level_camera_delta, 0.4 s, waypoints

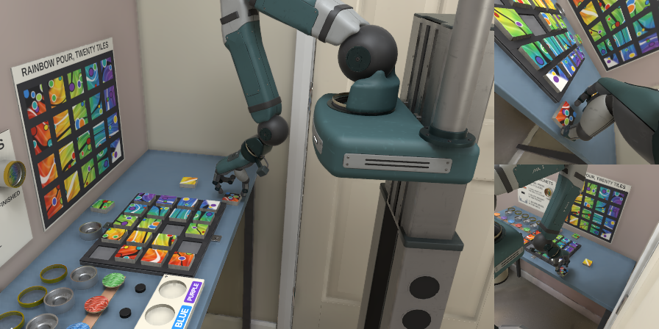R -31 561 1057, 6 97 25, -97 0 24, 31, tips 15 15 124, 15 79 126, 7 43 74. Base. Camera 593, 1 41 91, 100 -2 0

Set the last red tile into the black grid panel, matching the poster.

R499515501500500500501t500500500i500501500m500500500 B500500500
